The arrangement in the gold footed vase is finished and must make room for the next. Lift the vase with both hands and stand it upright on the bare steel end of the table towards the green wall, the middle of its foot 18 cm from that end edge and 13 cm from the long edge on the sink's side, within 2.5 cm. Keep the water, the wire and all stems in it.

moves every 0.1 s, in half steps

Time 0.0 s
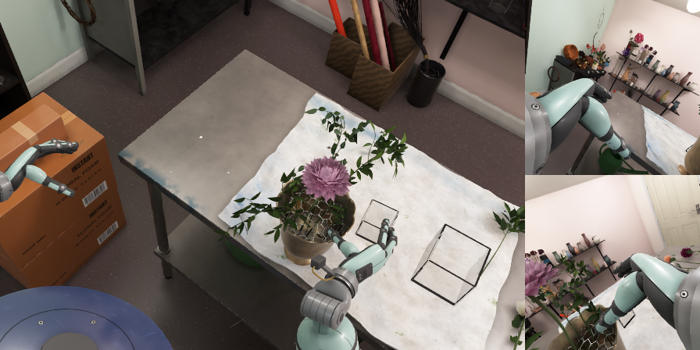C554 R574727383499541591598481509096t515488623i521606624m504606625r487607622e563787302 L416734415587547518513512402096t515512623i521394624m504394625r487393622e342772330

R499498497 L498500496
R502500492500498500500 L511502497498502499500
R505506484501494503500 L532510497498506499500
R507514476500488507500 L559518495497508498500
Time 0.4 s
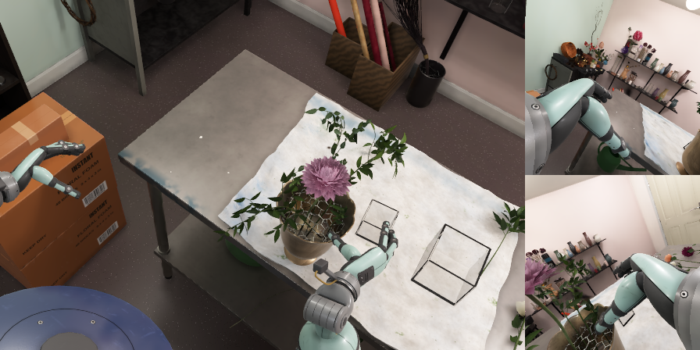C554 R575728382496541591598482512096t515488623i521606624m504606625r487607622e563787300 L421736415587547515511511401096t515512623i521394624m504394625r487393622e342772331

R510524471499484509500 L582526494496512495500
R511532469500484507500 L597530496494514494500
R509536473500484507500 L601532496493514496500
R507538476499482509500 L602534495493512496500
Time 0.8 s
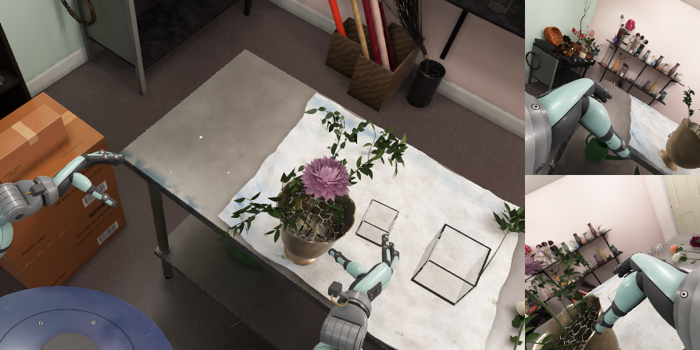C554 R576736376482541590596488525096t515488623i521606624m504606625r487607622e561792288 L442743414589545504501506400096t515512623i521394624m504394625r487393622e345771340

R508538479499482509500 L601534496493512496500e565526572
R508540479499484509500 L601532496493514496500e580538569
R507542481499484509500 L604532496494514494500e589540563
R505544484499482509500 L606532497494514494500e594542557
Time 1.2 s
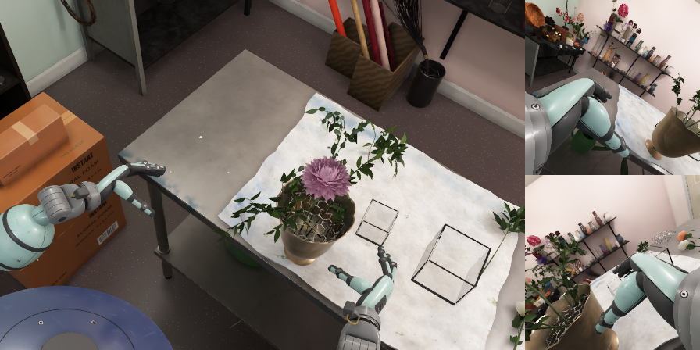C554 R577745372468539586593494537096t515488623i521606624m504606625r487607622e558796275 L464750413591541493491501400096t515512623i521394624m504394625r487393622e358777352

R503544488499482509500 L606532497493512496500
R502546489499484509500 L606532497493512496500
R501544491499484509500e494500471 L604532496493514496500
R499544495499484509500 L603530497493514496500
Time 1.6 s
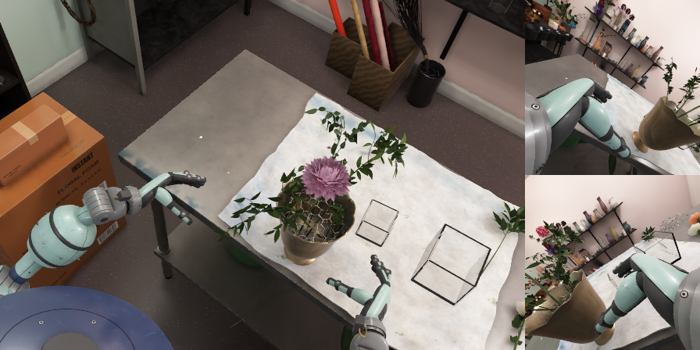C554 R577755371455537581588501548096t515488623i521606624m504606625r487607622e554797265 L487757413591538481481496402096t515512623i521394624m504394625r487393622e377784359

R498544499500482507500 L604530496494512494500
R496544507499482509500 L604530496496512495500
R492540514499484509500 L603530497495512497500
R489534519499484509500 L599526497493512496500
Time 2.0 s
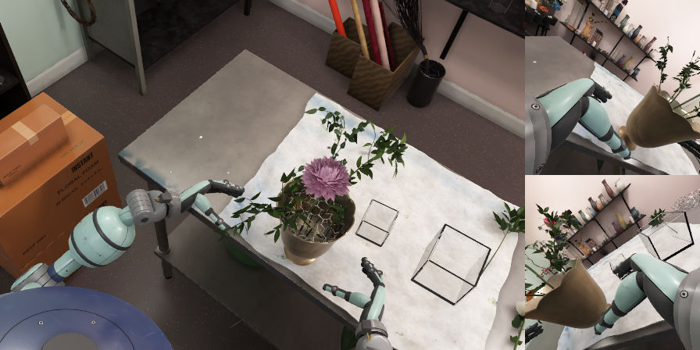C554 R575764373443534575581506559096t515488623i521606624m504606625r487607622e553797261 L510764412589534471471493404096t515512623i521394624m504394625r487393622e395788363

R489526524500484507500 L591522495493512496500
R490514522500488507500 L570516494495510497500
R491506516500492504500 L547510495497506498500
R493500508501494503500 L524504495
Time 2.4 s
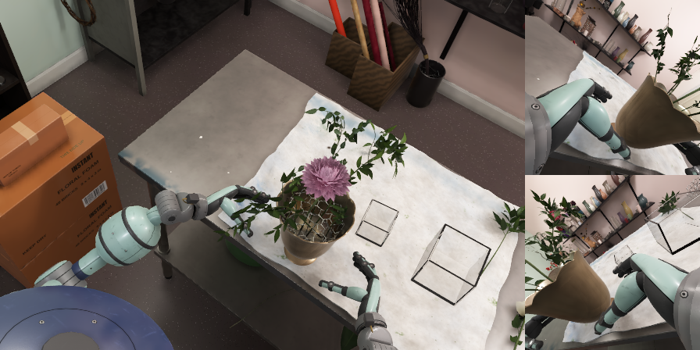C554 R573767377435532570575510565096t515488623i521606624m504606625r487607622e554797263 L524767411588531463465490407096t515512623i521394624m504394625r487393622e408787365

L506500497
L499498497500500500500
hold
hold
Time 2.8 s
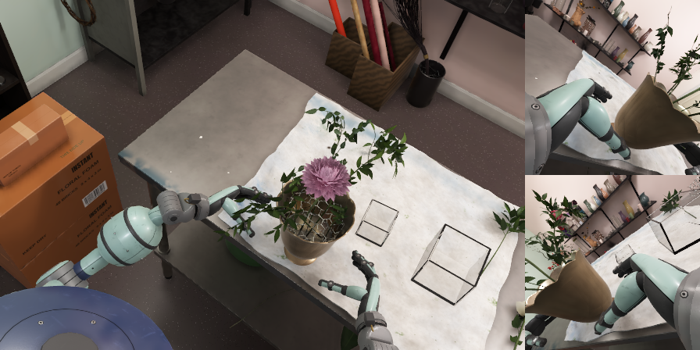C554 R573767378435531569574510566096t515488623i521606624m504606625r487607622e555797264 L524767411588531463465490407096t515512623i521394624m504394625r487393622e409787366

hold
hold
R499498495 L497496494
hold
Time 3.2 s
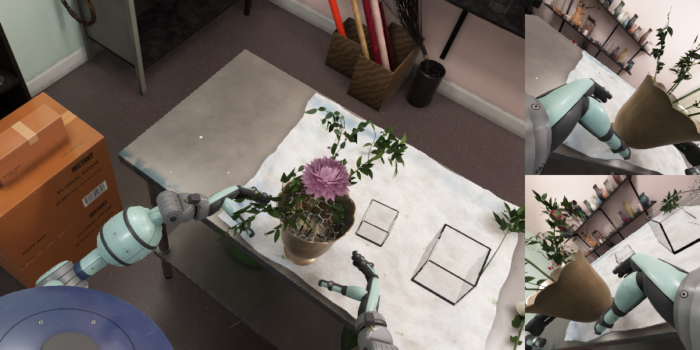C554 R573767377435531569575510566096t515488623i521606624m504606625r487607622e555797264 L524767411588531464465490407096t515512623i521394624m504394625r487393622e408787365

hold
hold
R499500509 L511500502
R501502522 L523500509
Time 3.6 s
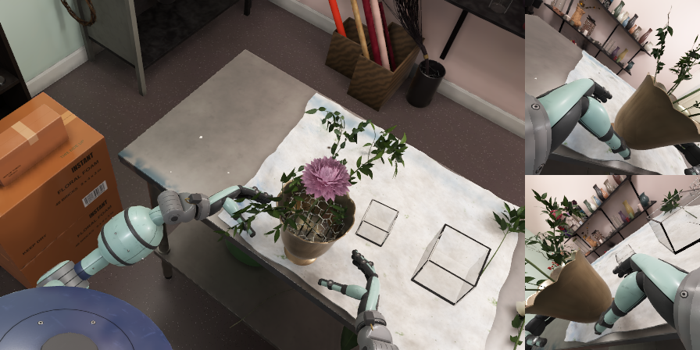C554 R573767378435531569575510566096t515488623i521606624m504606625r487607622e555797264 L524767411588531464465490407096t515512623i521394624m504394625r487393622e409787366

R500502537 L536502509
R493502544 L544502507e536476525
R484502544 L548500497e530470531
R476500537 L544498491e527470529
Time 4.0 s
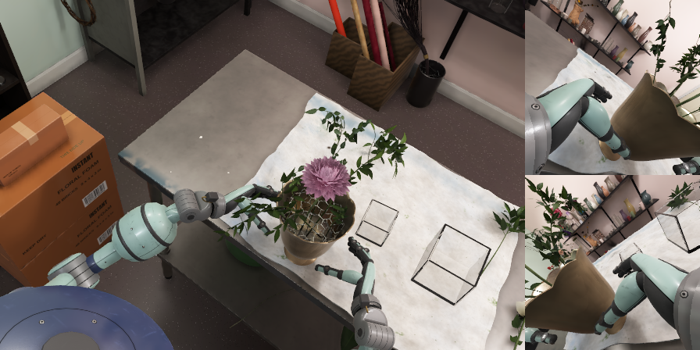C554 R571768387435531569574510566096t515488623i521606624m504606625r487607622e555797272 L534768413588531463465490407096t515512623i521394624m504394625r487393622e415784369

R474498529 L539500485e525474524
R475498523t500502501i500499501m500498500r500498500 L531498483t500499501i500501501m500502500r500502500e526482515
R482498515t500505501i500495501m500495500r500495500 L522498485t500496501i500505501m500505500r500505500e524488507
R489498507t500504501m500495500r500495500 L514498487t500496501m500505500r500505500
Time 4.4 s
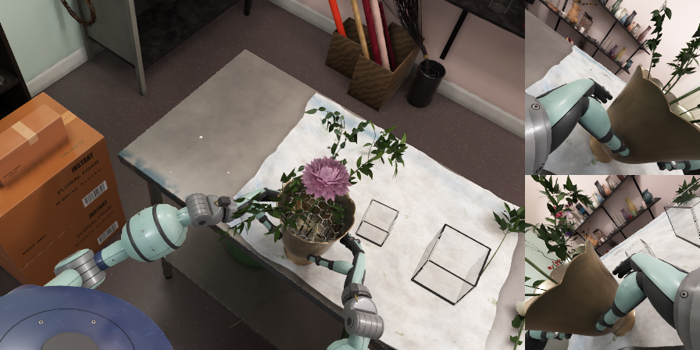C554 R566768393435531569574510566096t515492624i521602625m504603625r488603622e554797277 L541768411588531464465490407096t515510624i521398625m504397625r488397622e419781371

R495498501t500504501i500494501m500495500r500495500 L507498492t500494501i500506501m500505500r500505500
Rt500506500m500495500r500495500 Lt501497501i500506500m500505500r500505500
Ri500499500m500495500r500495500 Lm500505500r500505500
Rt500499500m500495500r500495500 Li500499500m500505500r500505500
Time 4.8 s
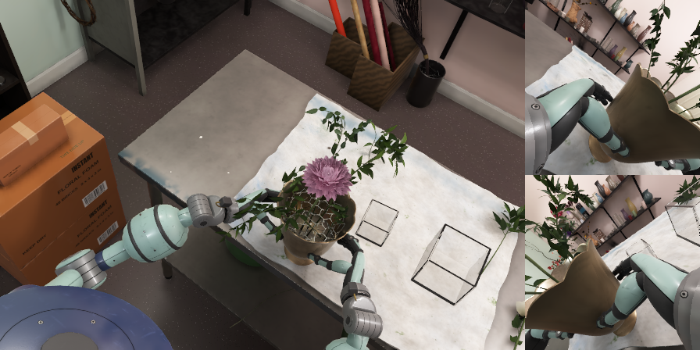C554 R566768394435531569574510566089t515495624i521602625m504597625r488597622e553797278 L541768410588531463465490407091t515509624i521404625m504403625r488403622e419781371

R497498498m500495500r500495500 Lm500505500r500505500
R494498499m500495500r500495500 L502498492m500505500r500505500
R491496499t500501500i500497501m500499500r500497500 L503496490m500505500r500505500
R488494500t500506501i500495501 L505494487m500505500r500505500
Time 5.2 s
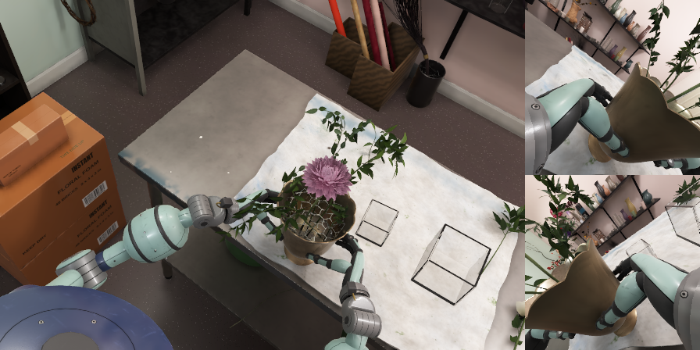C554 R565768394435531569575509566090t514493624i521602625m504595625r488592622e553798278 L542768410588531464465490407090t514510624i521401625m504408625r488409622e420781371

R484490500t501509501i500493501m500497500 L506490485t501496501i500501500m500501500r500501500
R484486500t501508502i500493502 L507484483t502491502i500504501m500502500
R486480501t503507501i501492502 L509478484t504490503i500505501m501503500
R487470499 L509466484m501505500
